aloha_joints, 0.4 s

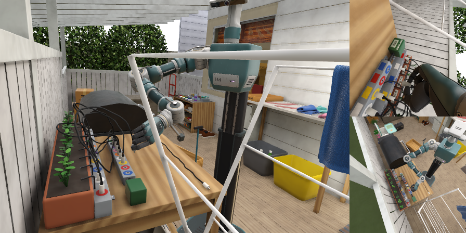R joints 66 32 -101 107 -5 -81 32, 589 -85 119, 58 -64 -49, 74 67 -1, 1, tips 19 37 105, 18 60 107, 7 45 63, -10 43 56, -22 42 51. Torso joints 811. Base. Camera 1053 484 421, -76 -61 -25, -64 77 6
[1.156, 0.567, -1.768, 1.863, -0.093, -1.414, 0.563, 0.01, 0.019, 0.037, 0.105, 0.018, 0.060, 0.107, 0.007, 0.045, 0.063, -0.010, 0.043, 0.056, -0.022, 0.042, 0.051, 0.811, 0.000, 0.000, 0.000]

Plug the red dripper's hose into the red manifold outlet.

[1.138, 0.564, -1.777, 1.839, -0.121, -1.398, 0.579, 0.00, 0.019, 0.042, 0.103, 0.019, 0.055, 0.105, 0.007, 0.045, 0.063, -0.011, 0.043, 0.056, -0.021, 0.041, 0.051, 0.811, 0.000, 0.000, 0.000]
